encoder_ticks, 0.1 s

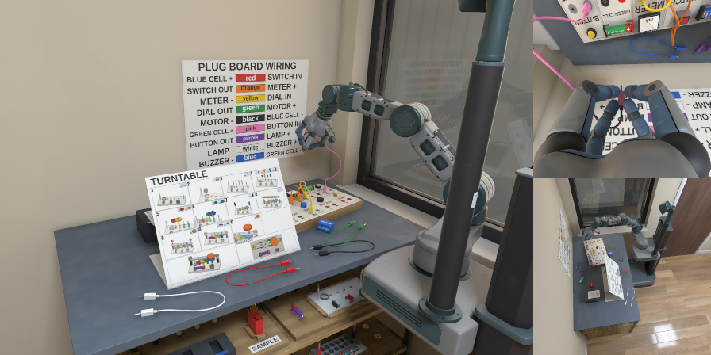R joints 72 -90 40 48 19 56 -45, 724 -36 237, 59 0 -81, 59 69 43, 14, tips 0 -18 157, 18 0 157, 0 15 156, -20 0 158. Torso joints 562. Base. Camera -468 866 610, 81 -49 -33, -51 -86 2
2870,1023,2498,2598,2263,2685,1537,14,0,-18,157,18,0,157,0,15,156,-20,0,158,562,0,0,2048

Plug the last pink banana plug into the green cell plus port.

2710,1218,2569,2500,2242,2707,1521,0,0,-18,157,18,0,157,-1,3,150,-2,0,149,562,0,0,2048
